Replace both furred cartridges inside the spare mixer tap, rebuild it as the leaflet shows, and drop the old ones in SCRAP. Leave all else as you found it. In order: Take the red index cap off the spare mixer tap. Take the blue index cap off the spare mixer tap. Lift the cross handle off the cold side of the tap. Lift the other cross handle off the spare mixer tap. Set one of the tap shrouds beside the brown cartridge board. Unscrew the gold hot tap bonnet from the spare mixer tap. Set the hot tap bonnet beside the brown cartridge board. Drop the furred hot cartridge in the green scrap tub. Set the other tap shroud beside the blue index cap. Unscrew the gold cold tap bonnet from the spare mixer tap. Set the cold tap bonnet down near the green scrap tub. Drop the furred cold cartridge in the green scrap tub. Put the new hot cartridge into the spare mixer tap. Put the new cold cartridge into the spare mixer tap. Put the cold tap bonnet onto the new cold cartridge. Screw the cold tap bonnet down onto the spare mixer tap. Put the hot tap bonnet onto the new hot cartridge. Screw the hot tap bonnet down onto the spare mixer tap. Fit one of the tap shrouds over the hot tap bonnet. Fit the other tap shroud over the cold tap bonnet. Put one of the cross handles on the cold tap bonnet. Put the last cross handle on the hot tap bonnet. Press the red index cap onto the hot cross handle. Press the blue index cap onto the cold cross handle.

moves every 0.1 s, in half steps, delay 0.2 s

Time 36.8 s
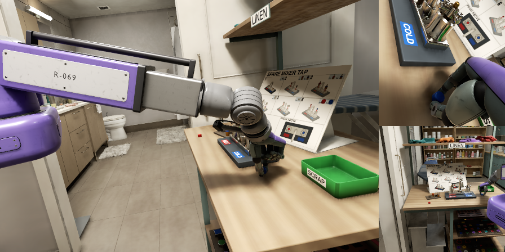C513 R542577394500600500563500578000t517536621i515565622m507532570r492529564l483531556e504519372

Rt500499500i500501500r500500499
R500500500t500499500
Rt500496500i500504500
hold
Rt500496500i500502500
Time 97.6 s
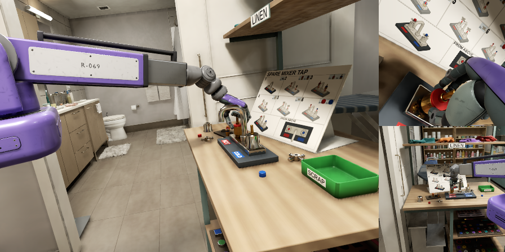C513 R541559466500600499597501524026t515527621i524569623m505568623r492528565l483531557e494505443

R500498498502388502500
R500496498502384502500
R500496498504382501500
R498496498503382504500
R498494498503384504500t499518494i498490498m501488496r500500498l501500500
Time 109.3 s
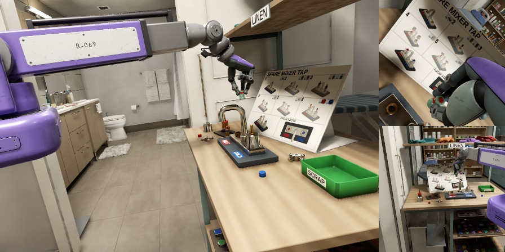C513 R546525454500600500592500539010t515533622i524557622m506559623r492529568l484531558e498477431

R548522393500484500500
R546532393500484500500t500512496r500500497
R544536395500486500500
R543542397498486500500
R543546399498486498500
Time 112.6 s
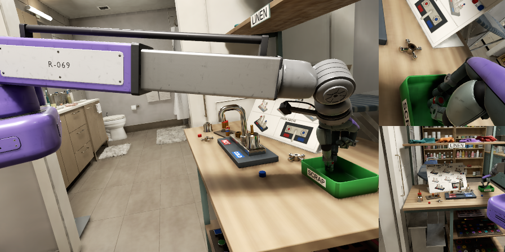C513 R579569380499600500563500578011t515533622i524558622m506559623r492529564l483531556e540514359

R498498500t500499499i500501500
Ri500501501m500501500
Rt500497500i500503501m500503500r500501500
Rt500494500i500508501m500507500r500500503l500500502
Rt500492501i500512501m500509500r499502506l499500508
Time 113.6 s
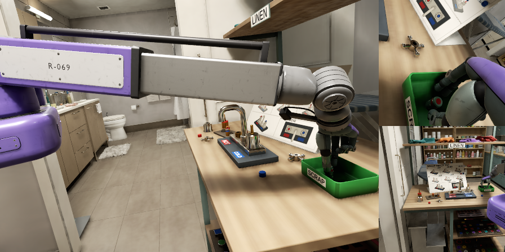C513 R579570380500600500563500578032t515524622i524570623m507571623r492530573l482531566e540515359

R498496500r499501503l501501502
R498490500l501501502
R496476503r500500502
R493460507r500500501
R478452529t500496500i500504500m500504499l500501501
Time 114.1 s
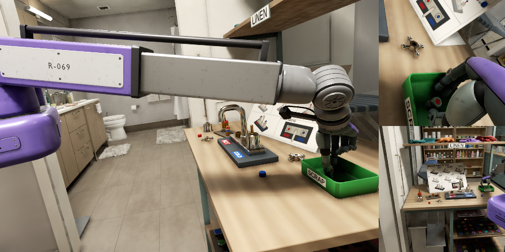C513 R578568380500600500563500578031t515524622i524571623m507571623r491531578l482532570e540513360

R459452556t500493500i500507500m500508499
R446456576t500490500i500510500m500510500
R439460585t500489500i500510500m500510500
R437464585
R437464587
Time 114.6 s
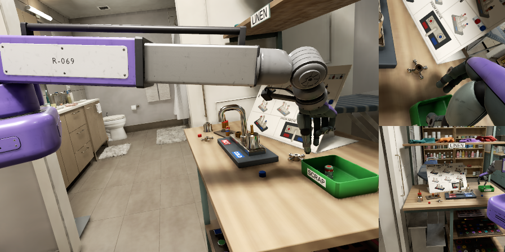C513 R569558394500600500563500578051t514515622i524581623m507581623r491531578l481532570e530504371

R439464587
R439466587
R437470587
R437470587
R444474578
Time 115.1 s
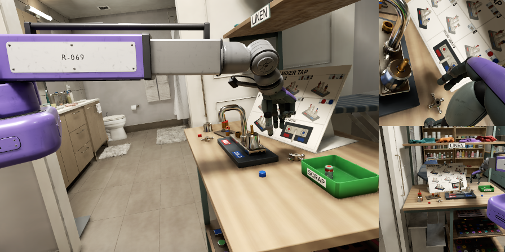C513 R556550413500600500563500578058t514511622i524584623m507584623r491531578l481532570e518498386

R454482563
R471492540
R486496518
hold
hold
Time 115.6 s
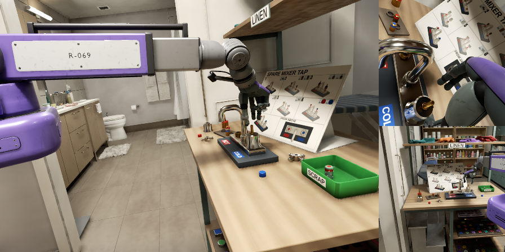C513 R545546429500600500563500578058t515511622i524584623m507584623r491531578l481532570e506494400

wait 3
R500500498
hold
hold
R500502498
R500522498
R500544498
R498556498
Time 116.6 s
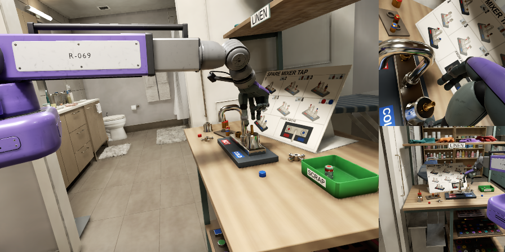C513 R545548429500600500563500578058t514511622i524584623m507584623r491531578l481532570e506495400

R498556498t501502500i500497500m500498500
R498546498500500498500t501505500i500493500m500495500
R500536498
R500518498i500494500m500495500
Rt500502500i500495500m500495500
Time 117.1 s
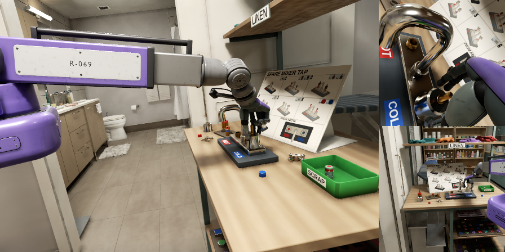C513 R545560429500600500563500578050t515514622i524578623m507580623r491531578l481532570e506505400

Ri500495500m500495500
R498498500t499502500i500496500m500495500
Rt499503500i500496500m500495500
Rt500504500i500501500m500495500
Rt500501500i499500500m499500500
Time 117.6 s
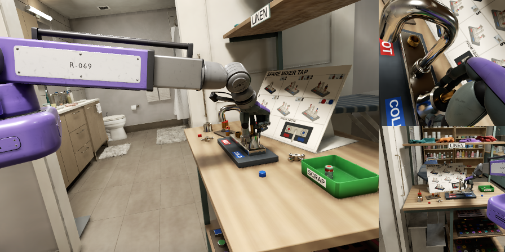C513 R545561429500600500563500578041t515517622i524573623m507573623r491531578l481532570e506506400

Rt501507499i499496500m500497499r500499498l501500499
Rt501515497i499492499m500493498r500499496l501499496
Rt502520495i499489498m500490497l502499496
Rr500499496l502499496
Rt502521495i499489498m499488497r500499496l502500496
R500498498t501517496i499490499m499490498r500499496l501500496
R500492498t501514497i499492499m500492498r500499496l501499496
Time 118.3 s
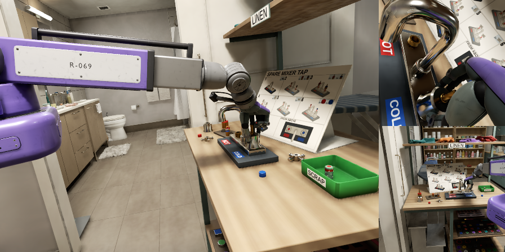C513 R545561429500600500563500578037t515519622i524572623m506572623r492530574l483531565e506506400

R500480498r500499496l501499496
R500462498r500499496l500500496
R498440498r500499496l500500497
R498426498r500499496
R498418498500498500500t501516496m499491497r500500496l500500499
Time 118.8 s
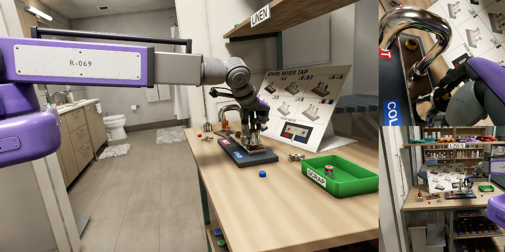C513 R545555429500600500563500578038t515519622i524572623m507572623r492529568l483531558e506501400

R489424481500494500500t500518496i499490498m499490497
R472444455500486500500t501512497i499492499m500493499
R454480432500484500500t501509498i500493499m500494499r500501497
R452512428500486502500t499491504i501505502m500504503r499503513l499502514
R469518454500492502500t498492505i501505502m500503503r499503513
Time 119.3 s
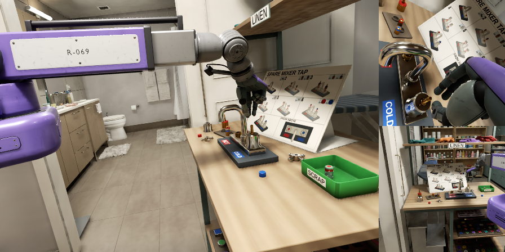C513 R541540422501600500557500582005t517539617i522559621m506560620r492529565l483531557e502489393

Rt498496504i501501501m500500503
Rt500503501i500495499m500496500l500501504
Rt500507500i500495499m500494500
R498498498t500506500i500496499m500494500
Rt500505500i500499500m500495500
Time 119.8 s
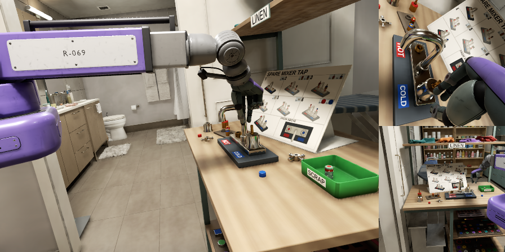C513 R537543416500600500554500584009t515535622i524559622m506559623r491532579l482532570e500491388

Rt500504500m500494500
Rt500505500
R502500502t500497500m500504500
R510502515500504500500t500492500i500503501m500510500
R518504530500508500500t500488500i500507501m500512500
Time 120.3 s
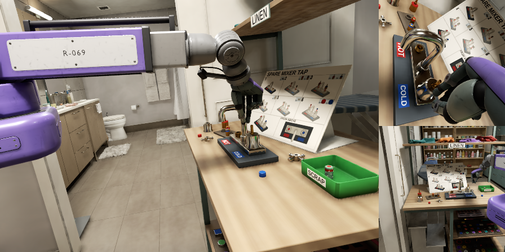C513 R537543416500600500554500584000t515542622i524559622m506552623r491532579l482532570e500491388

R529506547500510500500t500488500i500510501m500512500
R536508556500510500500t500488500i500511501m500511500
R533512550500510498500t500488500i500511500m500511500
R523512537500510498500t500488500i500511500m500511500
R511508519t500488500i500511499m500511500
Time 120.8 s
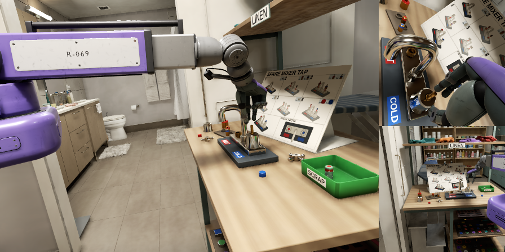C513 R544545427500600500560501580033t515524622i524572624m506572623r491532579l482532570e505492398

Rt500490500i500509499m500509500
hold
Ri500503500
hold
R500512498
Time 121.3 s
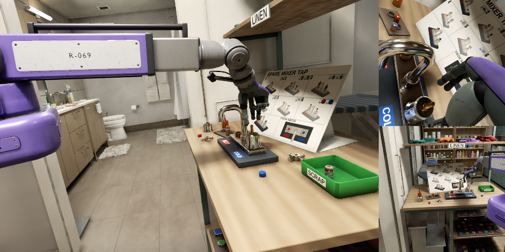C513 R545546429500600500562500578058t515510622i524584623m506584623r491532579l482532570e506493401

R500534500
R500552500
R498556500
R498552498t500505500i500498500m500496500
R498542498t500506500i500497500m500495500
R500528498i500497500m500494500
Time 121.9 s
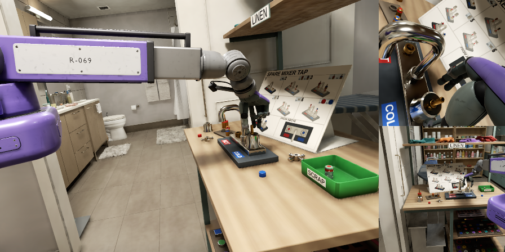C513 R545556429500600500562500578059t515510622i524585623m506584623r491532579l482532570e506503401

Ri500497500m500494500
Ri500497500m500494500
Ri500497500m500494500
Rt500502500i500497500m500494500
Ri500497500m500494500
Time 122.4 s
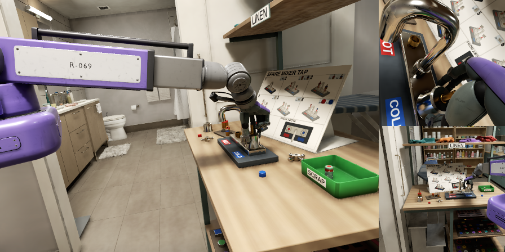C513 R545561429500600500562500578046t515516622i524580623m506575623r491532579l482532570e506506401

Rt500503500i500496500m500499500
Rt500499500i500495500m500499499
Ri500494500
Ri500493500m500499499
Ri500493500
Rt500506499i500496499m500497499
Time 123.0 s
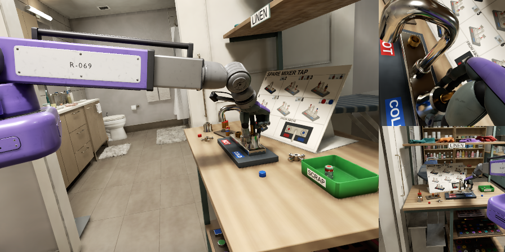C513 R545561429500600500562500578042t515516623i524573623m506573623r491532579l482532570e506506401

Rt501516497i499492499m500492498r500499496l501500498
Rt502524493i498488497m500488496l501499496
Rt502526493i498486497m500487496r500499496l502499496
Rt502526493i498484497m500486496r500499496l502499496
Rt501518496i499488498m500489497r500499496l502500496
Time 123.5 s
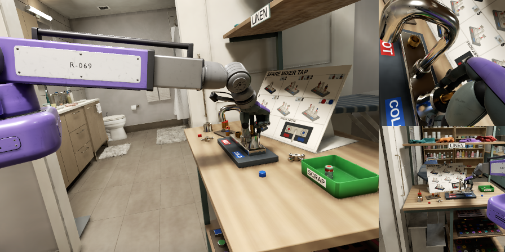C513 R545561429500600500562500578037t515519622i524570623m506571623r491531576l482532567e506506401

Rr500499496l501499496
Rr500499496l501499496
Rr500499496l500499496
Rr500499496
R498492498i498489498r500499496
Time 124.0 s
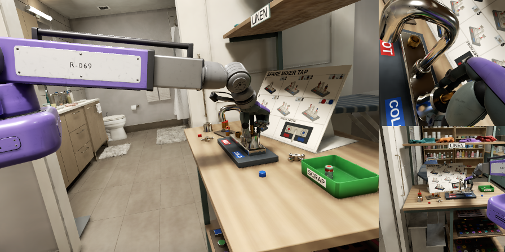C513 R545561429500600500562500578037t515518622i525570623m506571623r491529571l484530561e506506401

R498480498t502518496r500500496l500501499
R500462498m499490497r500500496l500501499
R500440498
R498424498r500500496
R498418498
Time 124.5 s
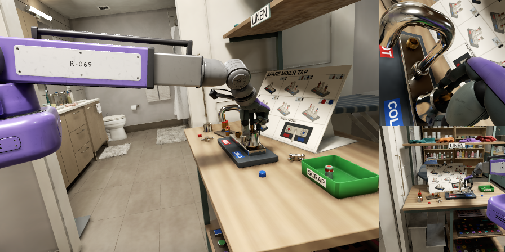C513 R545557429500600500562500578037t515518622i524570623m506571623r492529566l483531557e506501401

R487424482502494500500t501520495i498487497m500489497
R470446456502488500500t500513496i499492498m500493498
R454480432500484500500t500510497i499494499m500493499
R454512428500486502500t498491504i501507502m501504503r500503513l499501514
R471518453t498491505i502506502m501503503
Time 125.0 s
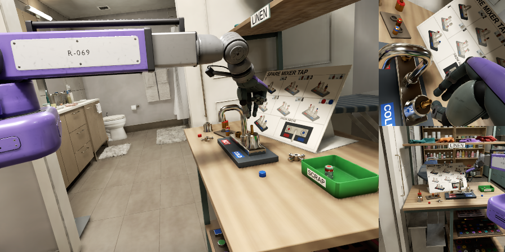C513 R542540424501600500558499581003t517540617i522557621m505559620r492529565l483531557e502489394

Rt499494505i501504502m501501503
R498500498t500502502m500497501
Rt500506501i500498500m500496501
Rt500506500i500497499m500495500
Rt500506500i500496499m500494500
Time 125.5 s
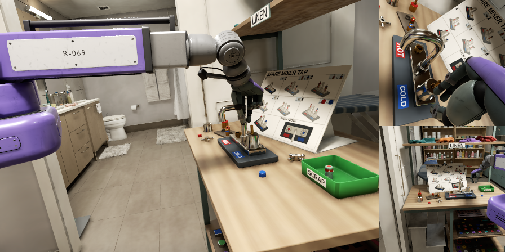C513 R537543416500600500554500584011t515534622i523561623m506559623r492532578l482532570e500491388

Rt500505500m500495500
R502498502t500496500i500502501m500506500
R510500515500504500500t500491500i500506502m500511500
R520502532500508500500t500487499i500509501m500513499
R531506548500510500500t500487500i500510501m500512500
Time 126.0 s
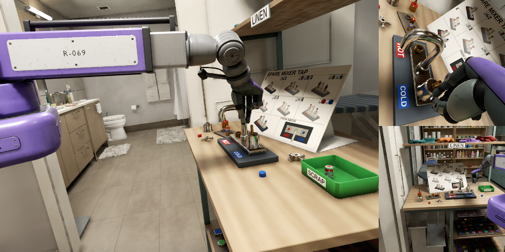C513 R537543417500600500555500584003t515539622i523559622m506556623r492532578l482532570e500491389

R536510554500510498500t500488500i500511500m500511500
R531512548500510498500t500488500i500512500m500511500
R521512536500510500500t500488500i500512500m500511500
R510508517t500488500i500511500m500511500
Rm500508500
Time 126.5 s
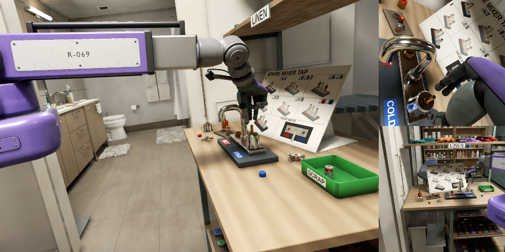C513 R544545427500600500561500580036t515522622i523573623m506573623r492532578l482532570e505493398

hold
R498498498
hold
R498512498i500501500
R498534498
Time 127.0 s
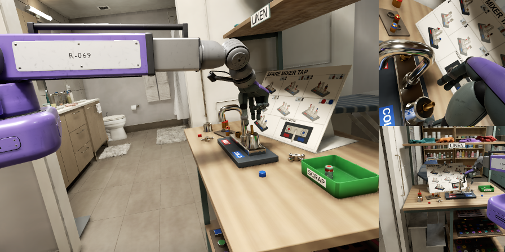C513 R545546429500600500563500578058t515511622i523584623m507584623r492532578l482532570e506494401

R498552498
R500560498500500498500t500501500i500502500m500499500
R500554498t500504500i500500499m500496500
R498540500t500505500i500499500m500495500
R498524500i500498500m500495500
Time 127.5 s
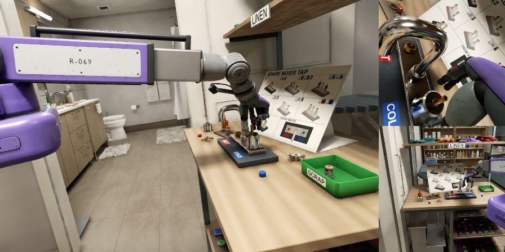C513 R545558429500600500563500578058t515512622i524586623m507583623r492532578l482532570e506503400

Ri500496500m500495500
Ri500497500m500495500
R500498498t500501500m500494500
Rt500502500i500497500m500494500
Rt500502500m500494500
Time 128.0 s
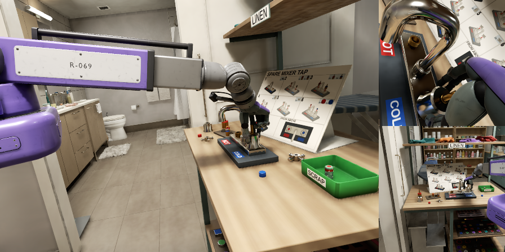C513 R545561429500600500563500578047t515516622i523581623m506575623r492532578l482532570e506506401

Rt500502500m500499500
Rt500503500i500497500
Rt500499500i500496500
Ri500496500
Ri500494500
Ri500493500
Ri500493500
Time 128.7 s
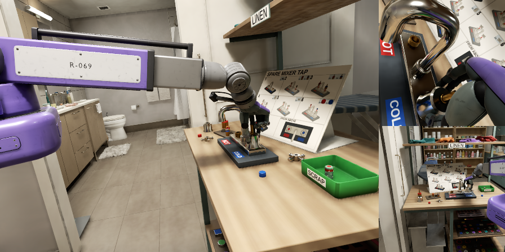C513 R545561429500600500563500578043t515516622i523575623m507573623r492532578l482532570e506506401

Rt500503499i500497499m500498499
Rt500510498i500494499m500494498r500499498l501500499
Rt501516497i499492499m500492498r500499496l502499496
Rt501517496i499490498m499491497
Ri499489498m499491498r500499496l502499496
Rt501517497r500499496l502500496
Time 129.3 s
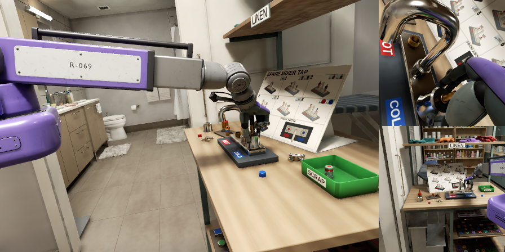C513 R545561429500600500563500578038t515518622i524571623m507572623r492531576l483531568e506506401

Rr500499496l501499496
Ri498490498r500499496l501499496
Rt502517496m500491497r500499496l500500497
Rr500499496
Rr500499496l500500498
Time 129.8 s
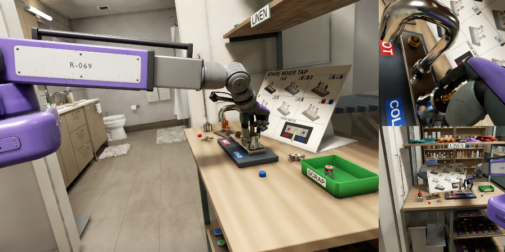C513 R545561429500600500563500578037t515519622i524570623m506571623r492529570l484530561e506506401

R500492498r500499496l501501498
R500486498
R498480498t501517496r500500497l500501499
R498480498
R498486498
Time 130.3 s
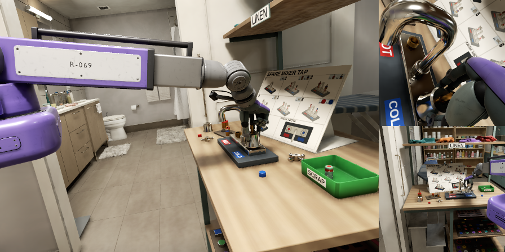C513 R545559429500600500563500578037t515519622i524570623m506571623r492528566l484531557e506504401

Rr499501498
hold
Rt501519495i498488498m500490497l501500500
Rt501521494i498487497m500489496r500500498
R498490498t501524493i498486497m500488496
R500480498
R500472498
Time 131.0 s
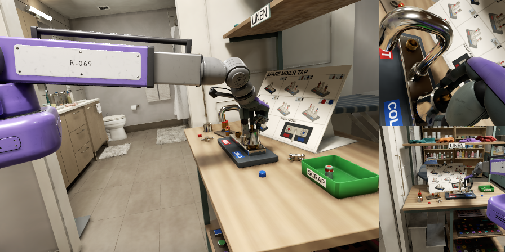C513 R545557429500600500563500578037t515519622i524570623m506571623r492529564l483531556e506503401

R500470498t501516496i499490498m500491497
R498470498
R498468498t501518496i499489498
R498472498t502521495i498488498m500490497
Rt502523494i498487498m500489497
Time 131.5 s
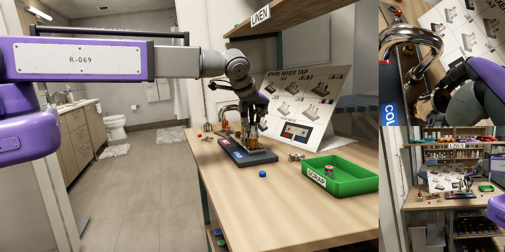C513 R545551429500600500563500578037t515518622i524570623m506571623r492529564l483531556e506497400

Rt502524493i498487497m500488496
R500498500
hold
hold
hold
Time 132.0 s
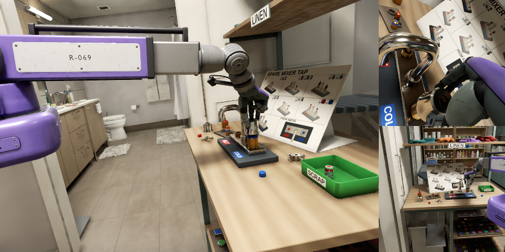C513 R545549429500600500563500578036t514518622i524569623m506571623r492529564l483531556e506496401

R500484498
R497470496
R488450484500494500500
R477444467500488500500
R462472441500484500500
R449518420500484502500
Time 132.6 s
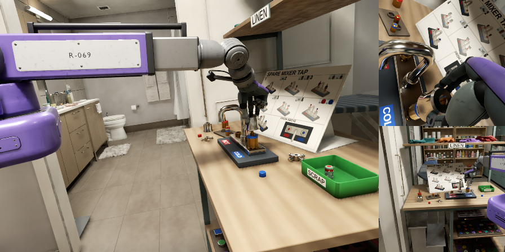C513 R544543427500600500561500579036t514518622i524569623m506571623r492529564l483531556e504489398

R442552411500486502500
R444568415500488500500
R445576419500488500500
R449580424500488500500t503524493
R454582430498488502500
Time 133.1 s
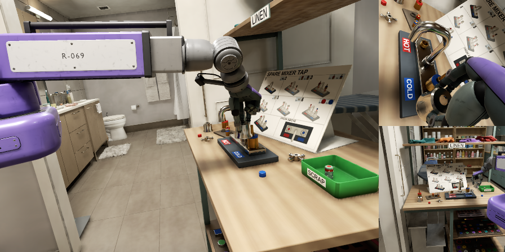C513 R532550409501600500551499586036t514518622i524569623m506571623r492529564l483531556e494499380

R459580437498488502500
R470566456498488500500
R483550476500490500500t502518496i498490498m500491497
R495528491t501506499i499497499m500497499r500500499
Rt500499500i500501500m500501500r500500501l500500501
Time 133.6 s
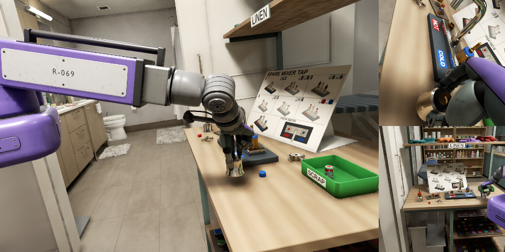C513 R522568395500600500543499590036t515519622i524570623m506571623r492529564l483531556e489511370

R500500500r499500500l499500500
Rm500501500r500500499l500500499
Rt500499500i500501500m500501500r500500499l501500500
Rt500497500i500503500m500503500l501500500
Rt500494500i500509500m500508500r500500503l500499504
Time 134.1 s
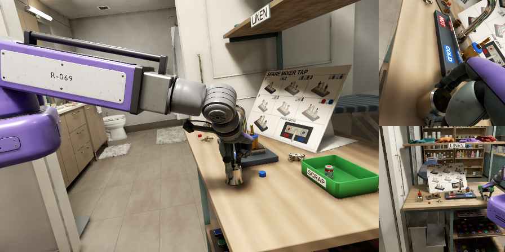C513 R521572394500600500541500591041t515516622i524572623m506573623r492529564l483531556e490514369

Rt500492500i500512500m500510500l500500504
Rt500495500m500509500r499501509l500501507
Rt500499500r499501506l500501506
Rl500501509
Rr500501503
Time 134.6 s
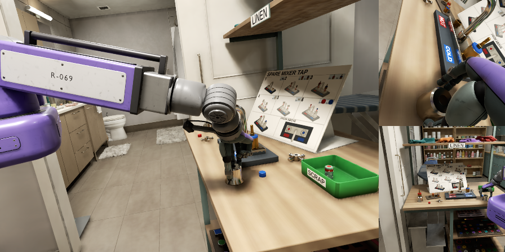C513 R521572394500600500541500591060t515509622i524584623m506583623r492529570l483531561e490514369

Rt500501500r500501503l500501506
Rr500501503l500501502
R500496500r500501502l500501502
R500490500l500501502
R500472502500502500500
R503452506500504500500t500501500i500499500m500499500
